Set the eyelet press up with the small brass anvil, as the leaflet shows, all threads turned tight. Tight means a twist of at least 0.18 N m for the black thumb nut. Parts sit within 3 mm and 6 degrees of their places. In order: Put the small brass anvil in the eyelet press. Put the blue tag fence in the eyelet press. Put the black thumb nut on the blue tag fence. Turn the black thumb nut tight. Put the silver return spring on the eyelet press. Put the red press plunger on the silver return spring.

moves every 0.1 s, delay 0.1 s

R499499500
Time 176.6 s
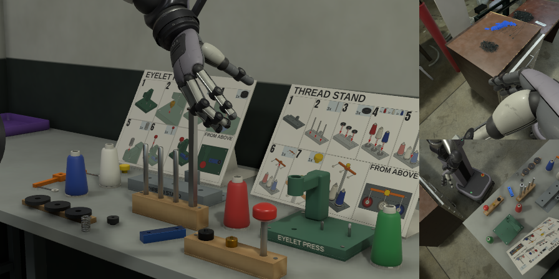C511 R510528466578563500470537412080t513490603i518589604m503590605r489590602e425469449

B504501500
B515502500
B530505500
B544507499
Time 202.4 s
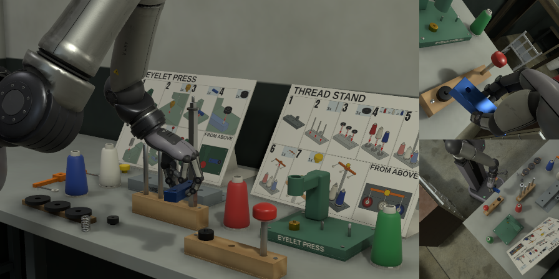C511 R491578532503599512593501464018t513524604i519554605m505554605r491536547e478477489

R527491492500487499500e494494476
R521495495499490499500e467482504
R520495497499491499500e442475527
R520493497500491499500e444478529
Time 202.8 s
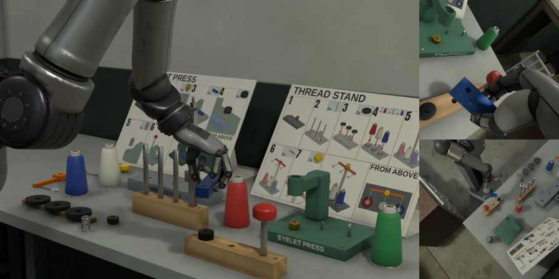C511 R502575528501599512598501481018t513524604i519554605m505554605r491536547e477475479

R529491499501487499500e465488518
R542491500501481500500t502527489e485497512
R553494503500477500500e498503516
R557496507500475500500e509508517
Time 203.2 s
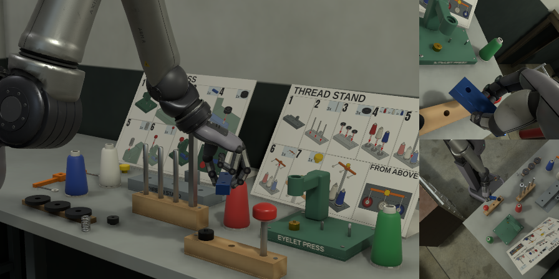C511 R510574528500599512600500494018t513524604i519554605m505554605r491536547e464470486

R556499513500474499500e524513512
R555502517500474499500e536518507
R554506521500474499500e542522506
R553509524500474500500e544527509
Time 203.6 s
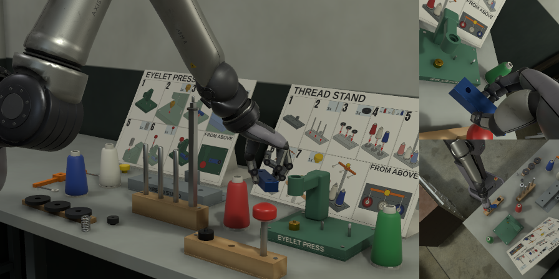C511 R528573531497599512597501522018t512524604i519554605m505554605r491536547e469473491

R550512528500474500500e543531512
R548514531500474499500e542536515
R545518534501474499500
R543521536501474499500
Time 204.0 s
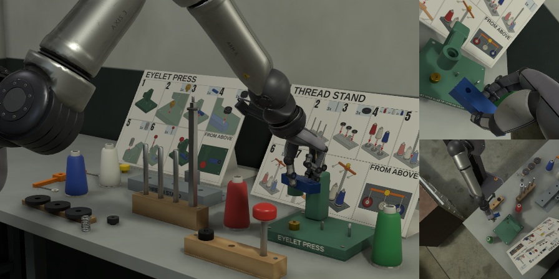C511 R545577539493599510587501549018t512524604i519554605m505554605r491536547e482482495

R540527537501476500500
R537531537501479500500
R529534531501484500500
R521534524501490499500
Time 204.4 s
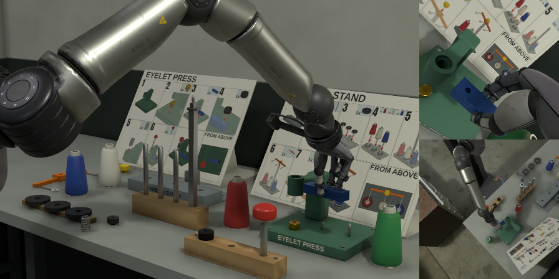C511 R558585551491599507570501571018t512524604i519554605m505554605r491536547e494497502

R512528515
R505520508
R501512503
R499506501501500500500
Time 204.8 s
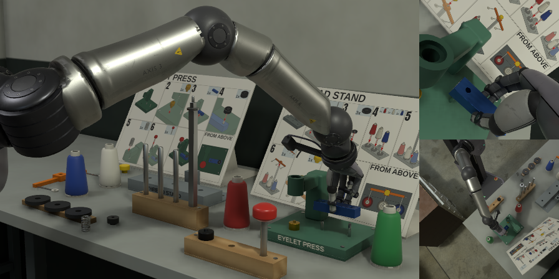C511 R564595557490599506564501577018t512524604i519554605m505554605r491536547e499511506

hold
hold
hold
hold
